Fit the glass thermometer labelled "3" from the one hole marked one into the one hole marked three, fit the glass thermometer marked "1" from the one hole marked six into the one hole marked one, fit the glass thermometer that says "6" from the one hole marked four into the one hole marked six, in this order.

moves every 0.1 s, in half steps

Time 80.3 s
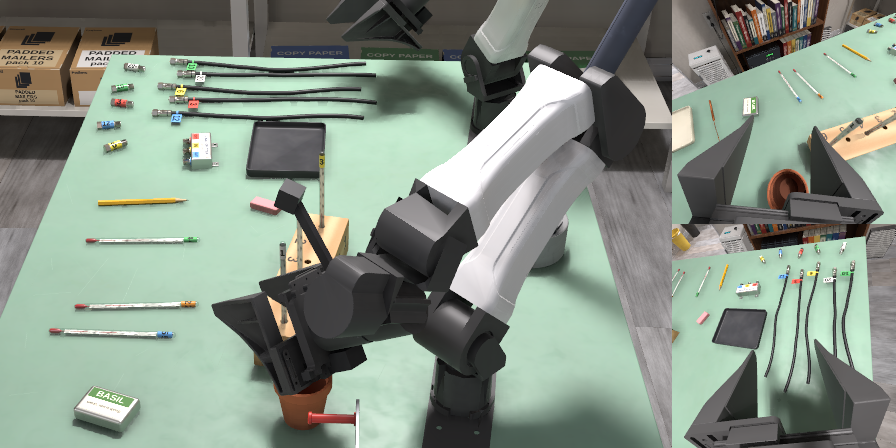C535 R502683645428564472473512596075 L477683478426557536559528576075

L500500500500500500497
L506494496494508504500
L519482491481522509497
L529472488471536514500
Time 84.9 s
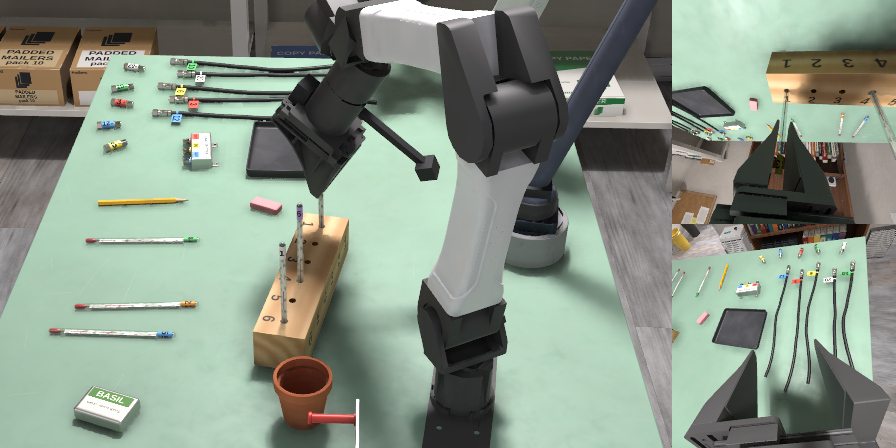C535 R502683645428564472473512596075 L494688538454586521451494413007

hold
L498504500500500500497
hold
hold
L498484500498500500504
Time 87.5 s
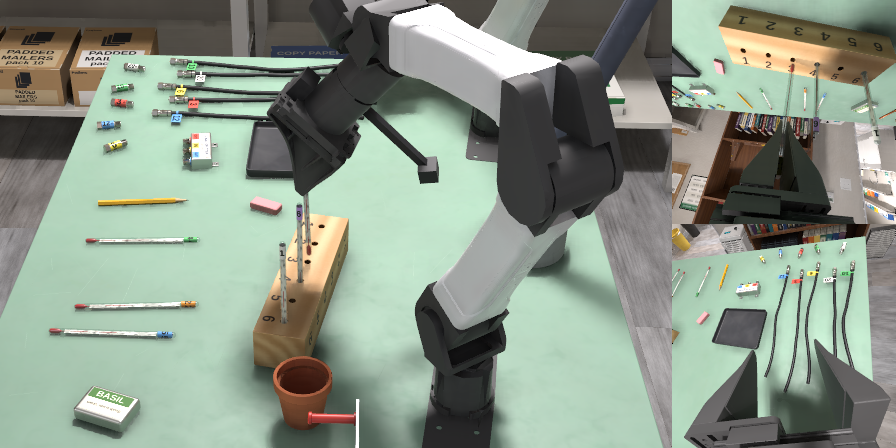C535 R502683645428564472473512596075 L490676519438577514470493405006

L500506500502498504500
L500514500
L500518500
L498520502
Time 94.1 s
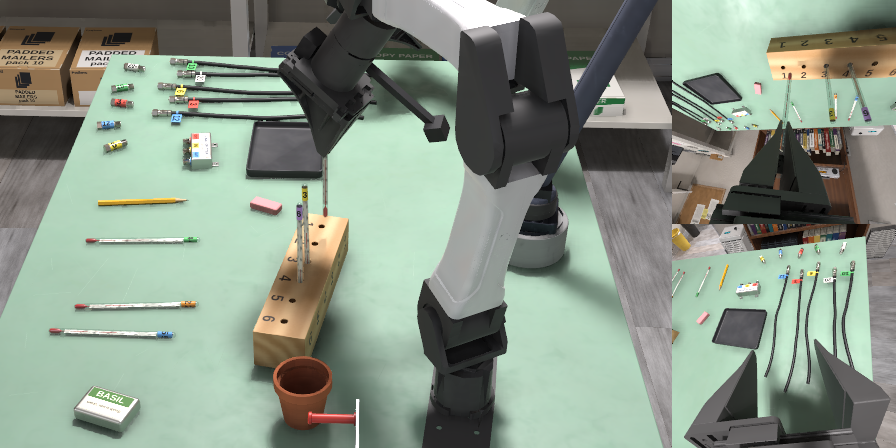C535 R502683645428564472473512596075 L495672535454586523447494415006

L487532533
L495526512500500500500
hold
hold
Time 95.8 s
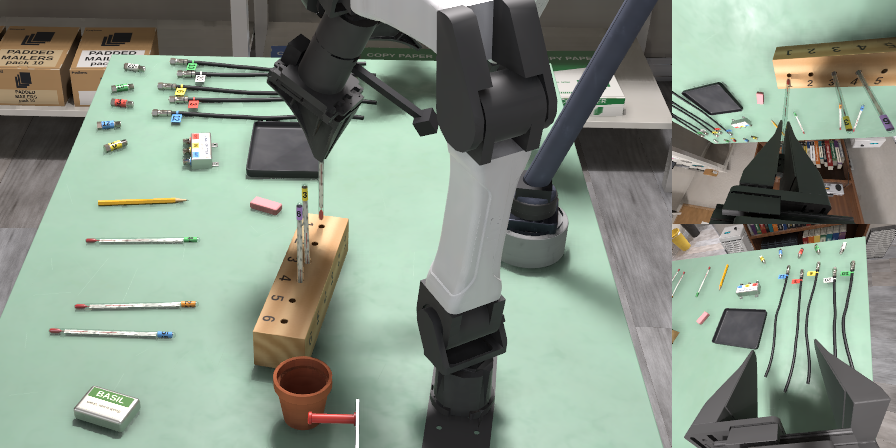C535 R502683645428564472473512596075 L495676537463591519447495416006

L500508502498502498500
L500514502
L500520502
L500522500500500498500
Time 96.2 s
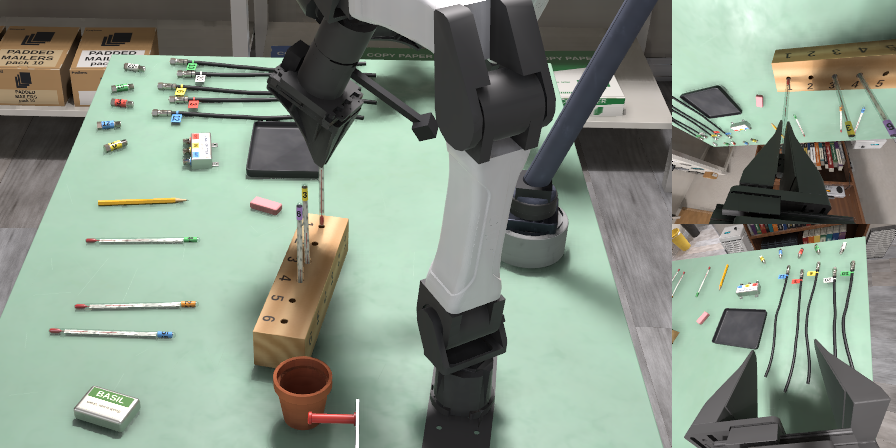C535 R502683645428564472473512596075 L495678538464591518446495416006

L500520500
L502518500
hold
hold
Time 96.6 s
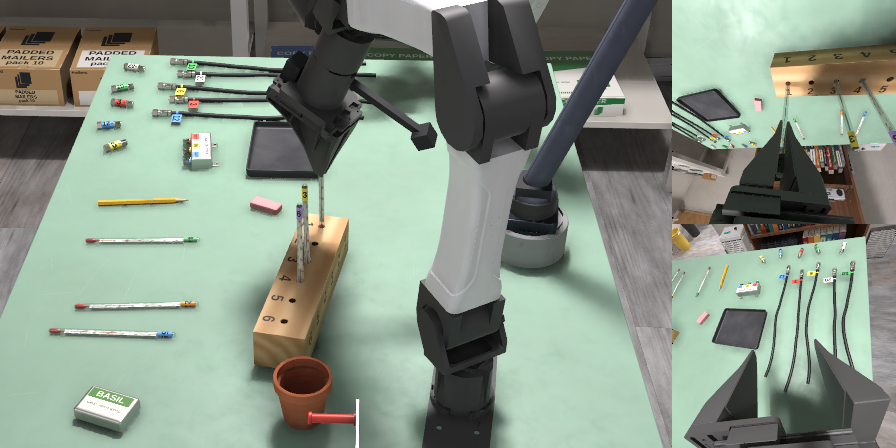C535 R502683645428564472473512596075 L495681538464592518446495416006

hold
L500512500
L500524502
L500530502
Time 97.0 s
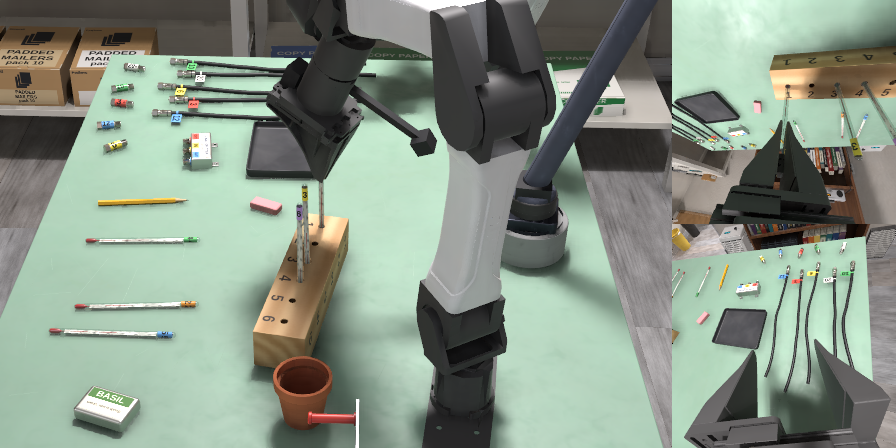C535 R502683645428564472473512596075 L495684538464592518446495416006

L502530502
L502526500
L502518500
L502512500
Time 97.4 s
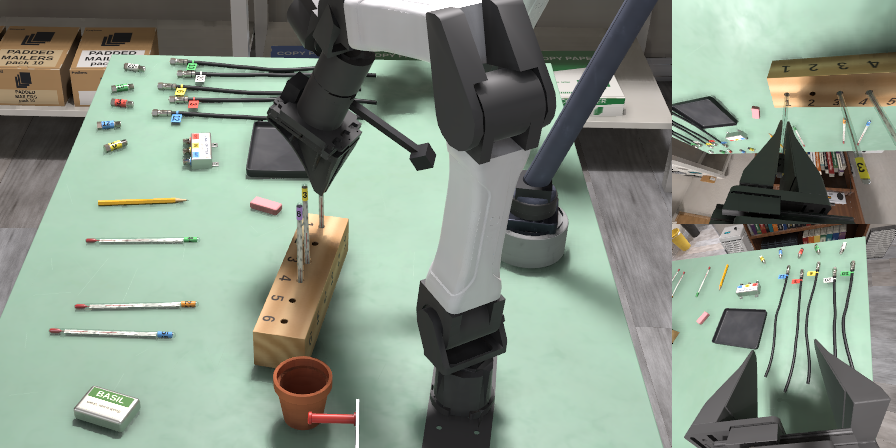C535 R502683645428564472473512596075 L495688538464592518446495416006

L502506500500500500520
hold
hold
hold
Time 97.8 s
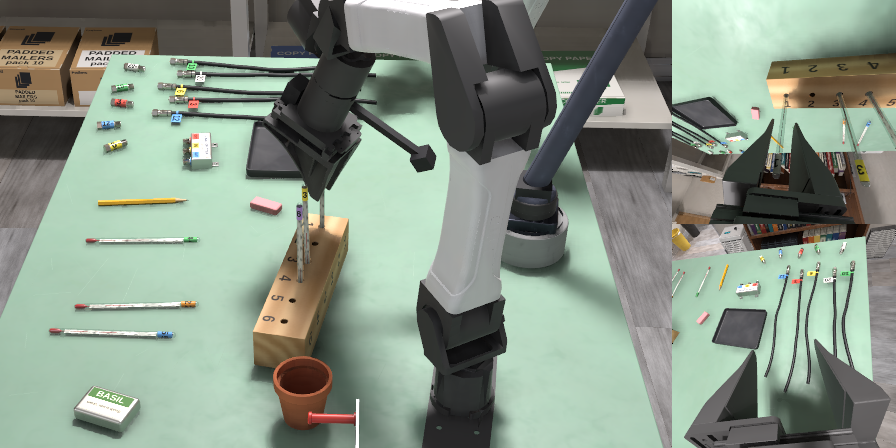C535 R502683645428564472473512596075 L496689538464592518446495416026

hold
hold
hold
L517482491
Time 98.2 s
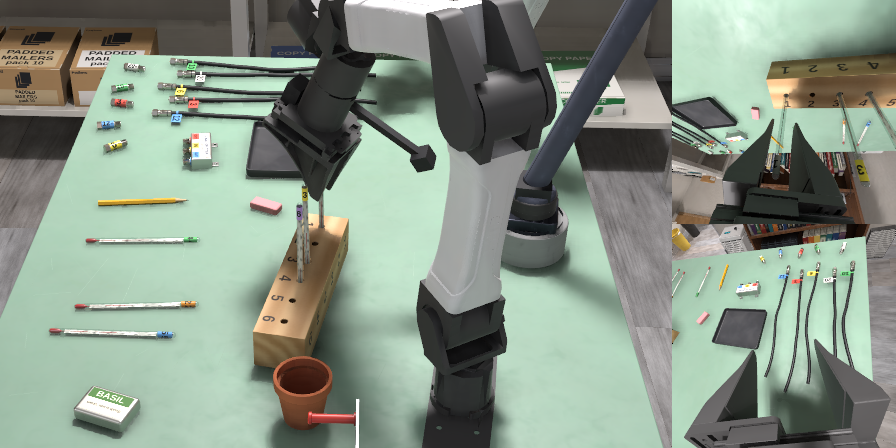C535 R502683645428564472473512596075 L496688538464592518446495416026

L534460479
L545440462502498502500
L545436445502496504496
L523454420502494506500
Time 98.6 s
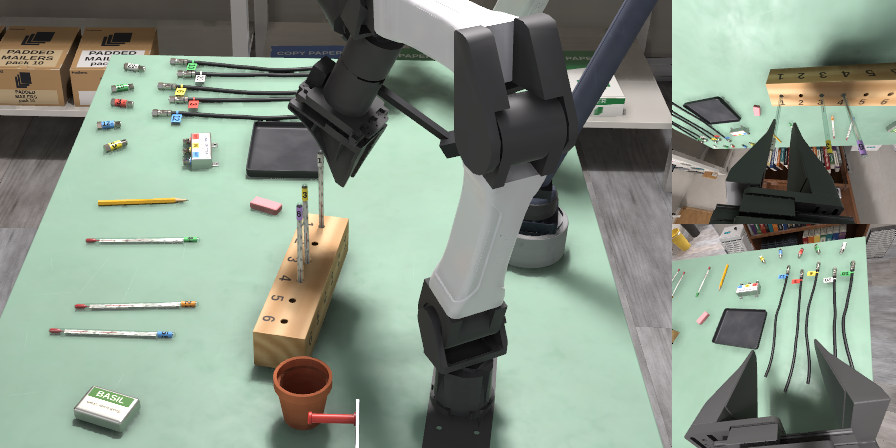C535 R502683645428564472473512596075 L503678530463591519447496415022

L498476398503492508497
L483496390503490510500
L480504398503490510500
L485506416501492508500
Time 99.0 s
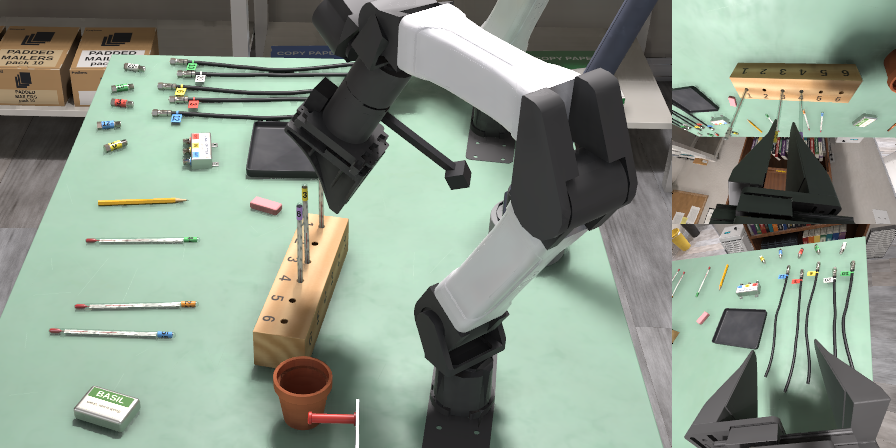C535 R502683645428564472473512596075 L501677511456588518453495412019

L489504443502496504500
L494502469502500502500
hold
L500500496
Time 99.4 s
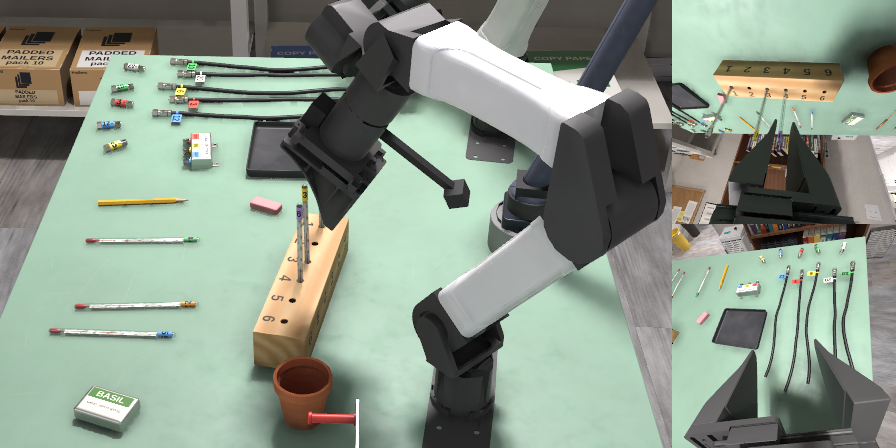C535 R502683645428564472473512596075 L500677505454587518454494411019

L500500500
L498502502
L485518507
L473536514
L462548519
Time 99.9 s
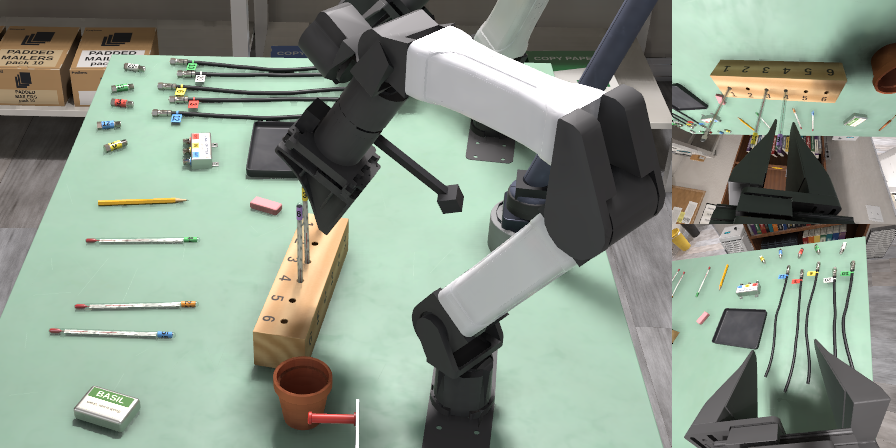C535 R502683645428564472473512596075 L497680506454587518454494411019

L460550519
L464540517
L471528514500500500495
L479520510
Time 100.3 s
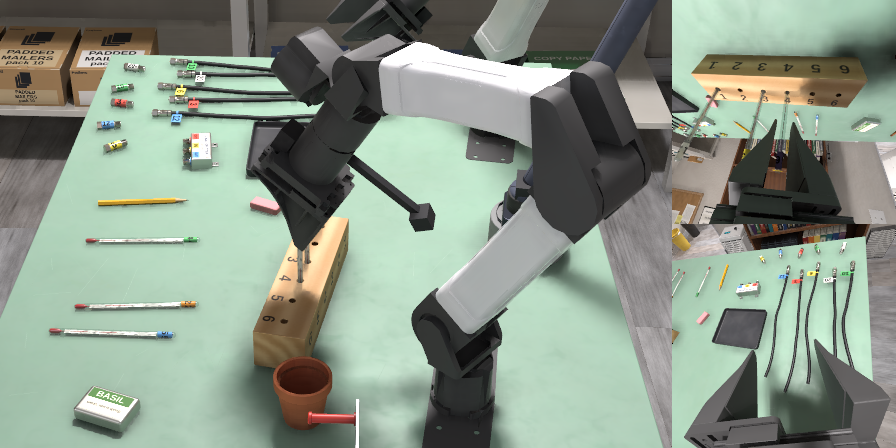C535 R502683645428564472473512596075 L491688509454587518454494411015

L487516507500500500491
L494508504
L496502502
L498502502
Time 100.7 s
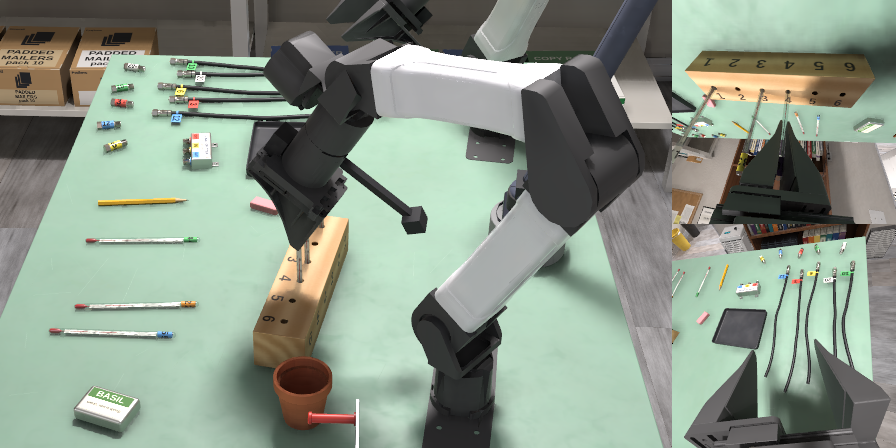C535 R502683645428564472473512596075 L489689510454587518454494411006

L498502502500502500497
L498502502500502500504
hold
hold
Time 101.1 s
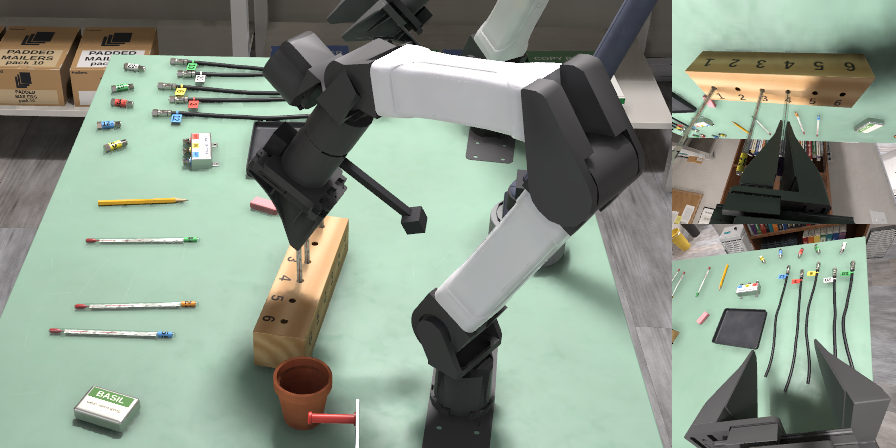C535 R502683645428564472473512596075 L489689510454587518454494411006

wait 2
L498482502
L500462500
L500444500
L500438498
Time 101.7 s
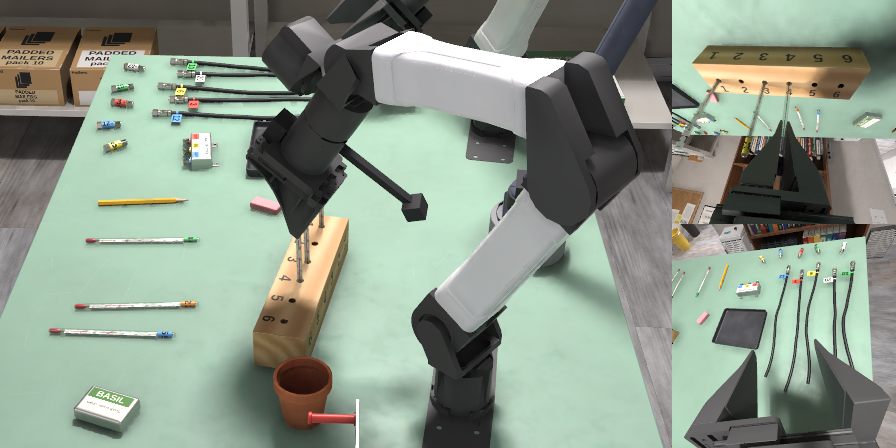C535 R502683645428564472473512596075 L489683510454587518454494411006

L499432492500500500500
L498434480500498502500
L494454453500494500500
L490480429500490498500
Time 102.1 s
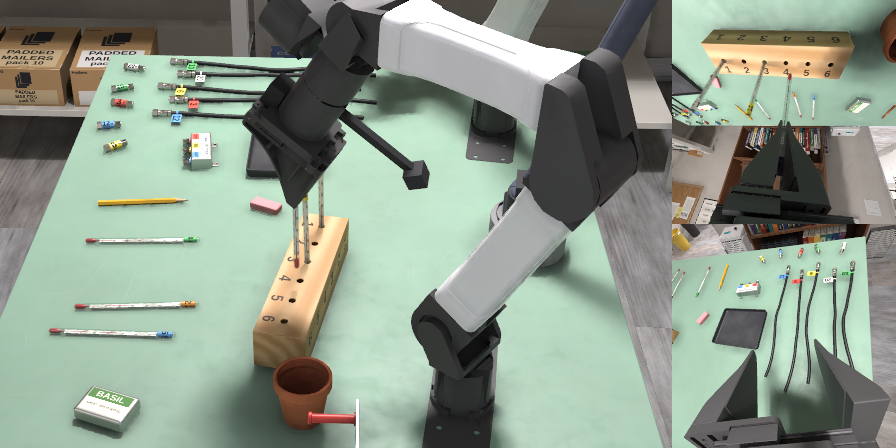C535 R502683645428564472473512596075 L488672506453586517456494410006

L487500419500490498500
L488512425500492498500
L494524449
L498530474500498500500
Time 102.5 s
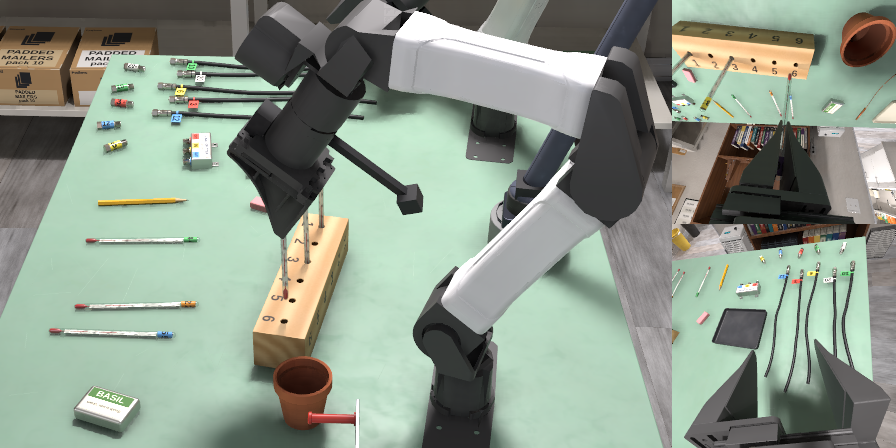C535 R502683645428564472473512596075 L486674492453587514462494408006

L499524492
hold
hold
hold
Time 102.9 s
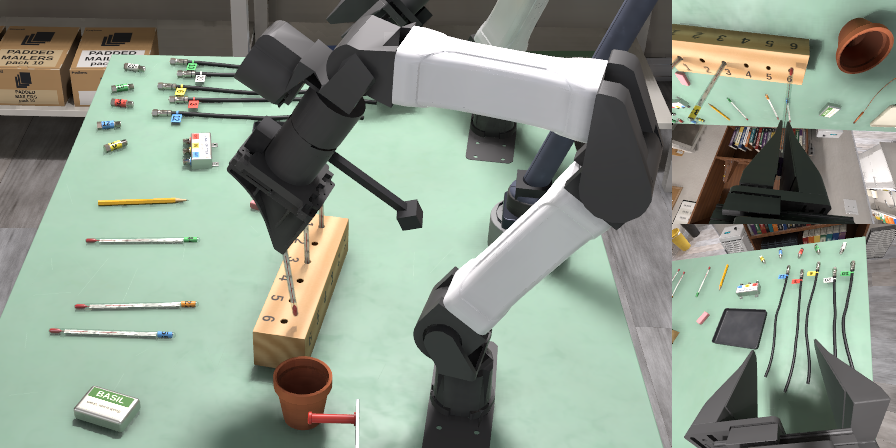C535 R502683645428564472473512596075 L486677491453587514463494407006

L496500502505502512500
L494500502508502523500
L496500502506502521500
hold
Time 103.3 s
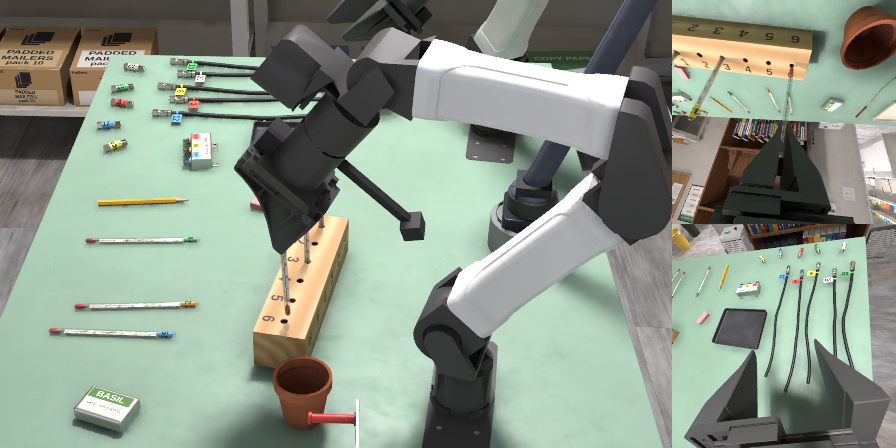C535 R502683645428564472473512596075 L486677491445582516463493407006

L498498502502502504500
hold
L498500502
L498504502
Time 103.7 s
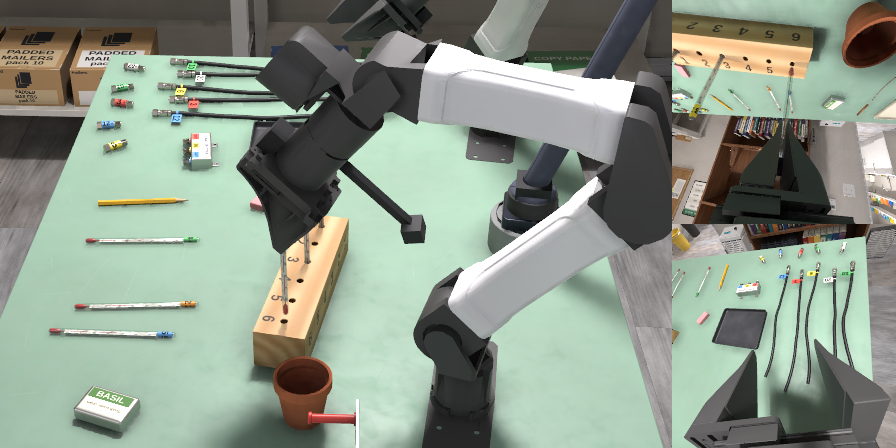C535 R502683645428564472473512596075 L486677491444581517463494407006

L496508502
L496510502
L498510502
L498512500
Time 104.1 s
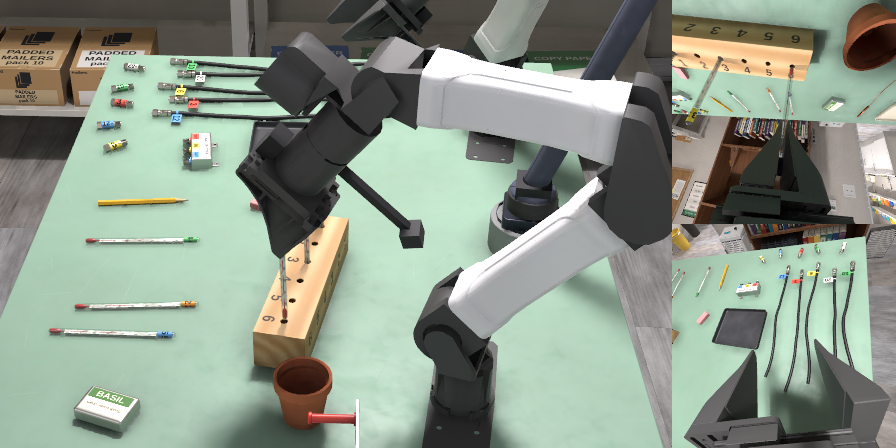C535 R502683645428564472473512596075 L486679491444581517463493408006

L498514500
L498518500
L500518500
L500512500
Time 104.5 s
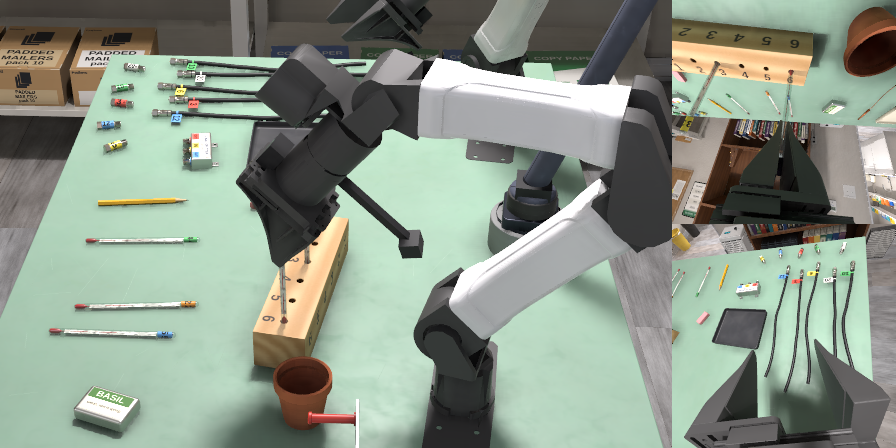C535 R502683645428564472473512596075 L485682491444581517463493408006

hold
hold
hold
L500512500
